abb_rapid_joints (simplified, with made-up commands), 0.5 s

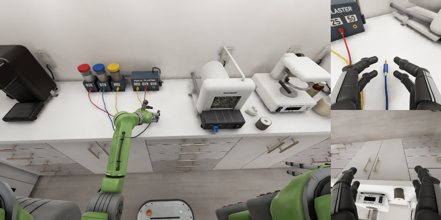R joints 81 -4 42 89 149 143 -30, 252 -620 78, 44 -16 -88, 11 99 -12, 126, tips 18 -74 147, 18 74 147, -18 74 147, -18 -74 147. L joints -6 -19 46 84 46 -76 82, 595 51 54, 66 -44 -61, -55 -83 0, 34, tips 18 25 147, 18 -26 147, -18 -27 146, -18 26 146. Torso joints 747. Base. Camera 108 -4 679, 63 -2 -78, -3 -100 0
T_ROB_R: MoveAbsJ [80.9,-4.0,42.2,89.0,149.2,143.5,-30.1], v10, fine, tool0;
T_ROB_R: g_MoveTo 126.1;
T_ROB_R: Set_thumb [18.4,-73.8,146.7];
T_ROB_R: Set_index [18.4,73.7,146.7];
T_ROB_R: Set_middle [-18.4,73.7,146.7];
T_ROB_R: Set_ring [-18.4,-73.7,146.7];
T_ROB_L: MoveAbsJ [-5.7,-19.5,46.5,83.9,45.7,-75.5,82.3], v10, fine, tool0;
T_ROB_L: g_MoveTo 34.4;
T_ROB_L: Set_thumb [18.4,24.8,146.9];
T_ROB_L: Set_index [18.4,-25.6,146.6];
T_ROB_L: Set_middle [-18.4,-27.2,146.2];
T_ROB_L: Set_ring [-18.4,26.5,146.5];
Set_torso [747.4];
Set_base [0.0,0.0,0.0];

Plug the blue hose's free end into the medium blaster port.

T_ROB_R: Set_ring [-18.4,-73.6,146.7];
T_ROB_L: MoveAbsJ [-5.9,-18.4,43.5,81.6,44.8,-70.7,78.9], v60, fine, tool0;
T_ROB_L: g_MoveTo 15.0;
T_ROB_L: Set_thumb [18.3,13.2,146.9];
T_ROB_L: Set_index [18.4,-16.5,146.6];
T_ROB_L: Set_middle [-18.4,-19.9,146.2];
T_ROB_L: Set_ring [-18.4,17.3,146.5];
Set_base [-0.1,0.1,0.0];
